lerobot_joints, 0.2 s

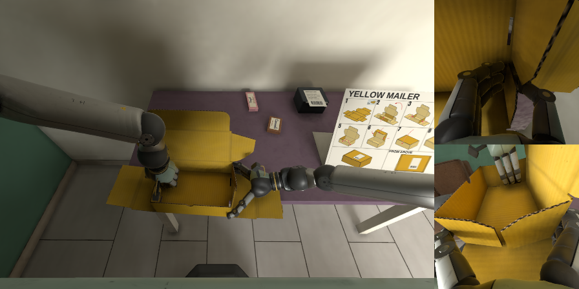R joints 58 54 -104 104 -6 26 139, 423 -35 40, 2 94 -34, 99 -5 -9, 126, tips 0 -98 129, 23 86 138, 0 85 139, -23 86 138. L joints 96 32 -124 117 -66 -20 80, 460 190 27, 19 12 -97, 4 99 13, 13, tips 0 18 144, 23 -13 145, 0 -13 146, -23 -14 146. Torso joints 721. Base. Head 0 52. Camera 130 -1 660, 61 0 -79, 0 -100 0
{"right_j1.pos": 57.7, "right_j2.pos": 54.5, "right_j3.pos": -103.6, "right_j4.pos": 104.3, "right_j5.pos": -6.4, "right_j6.pos": 26.3, "right_j7.pos": 139.3, "right_grip.pos": 100, "right_thumb_x.pos": 0.0, "right_thumb_y.pos": -97.6, "right_thumb_z.pos": 129.2, "right_index_x.pos": 23.0, "right_index_y.pos": 86.3, "right_index_z.pos": 138.0, "right_middle_x.pos": 0.0, "right_middle_y.pos": 85.5, "right_middle_z.pos": 138.9, "right_ring_x.pos": -23.0, "right_ring_y.pos": 86.0, "right_ring_z.pos": 138.5, "left_j1.pos": 96.4, "left_j2.pos": 31.6, "left_j3.pos": -123.5, "left_j4.pos": 117.4, "left_j5.pos": -66.3, "left_j6.pos": -20.4, "left_j7.pos": 80.3, "left_grip.pos": 10, "left_thumb_x.pos": 0.0, "left_thumb_y.pos": 17.6, "left_thumb_z.pos": 144.1, "left_index_x.pos": 23.0, "left_index_y.pos": -13.2, "left_index_z.pos": 145.2, "left_middle_x.pos": 0.0, "left_middle_y.pos": -12.8, "left_middle_z.pos": 145.7, "left_ring_x.pos": -23.0, "left_ring_y.pos": -13.5, "left_ring_z.pos": 146.0, "t1.pos": 721.0, "forward.pos": 0.0, "left.pos": 0.0, "turn_left.pos": 0.0, "pan.pos": 0.0, "tilt.pos": 52.1}

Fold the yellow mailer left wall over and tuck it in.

{"right_j1.pos": 57.8, "right_j2.pos": 54.4, "right_j3.pos": -103.6, "right_j4.pos": 104.2, "right_j5.pos": -6.6, "right_j6.pos": 26.5, "right_j7.pos": 139.3, "right_grip.pos": 100, "right_thumb_x.pos": 0.0, "right_thumb_y.pos": -85.6, "right_thumb_z.pos": 137.2, "right_index_x.pos": 23.0, "right_index_y.pos": 81.3, "right_index_z.pos": 141.0, "right_middle_x.pos": 0.0, "right_middle_y.pos": 80.1, "right_middle_z.pos": 141.7, "right_ring_x.pos": -23.0, "right_ring_y.pos": 77.0, "right_ring_z.pos": 142.5, "left_j1.pos": 96.4, "left_j2.pos": 31.6, "left_j3.pos": -123.5, "left_j4.pos": 117.4, "left_j5.pos": -66.2, "left_j6.pos": -20.4, "left_j7.pos": 80.3, "left_grip.pos": 21, "left_thumb_x.pos": 0.0, "left_thumb_y.pos": 22.6, "left_thumb_z.pos": 145.1, "left_index_x.pos": 23.0, "left_index_y.pos": -20.7, "left_index_z.pos": 146.8, "left_middle_x.pos": 0.0, "left_middle_y.pos": -20.9, "left_middle_z.pos": 146.7, "left_ring_x.pos": -23.0, "left_ring_y.pos": -20.1, "left_ring_z.pos": 146.9, "t1.pos": 721.1, "forward.pos": 0.1, "left.pos": -0.2, "turn_left.pos": 0.0, "pan.pos": 0.0, "tilt.pos": 52.1}
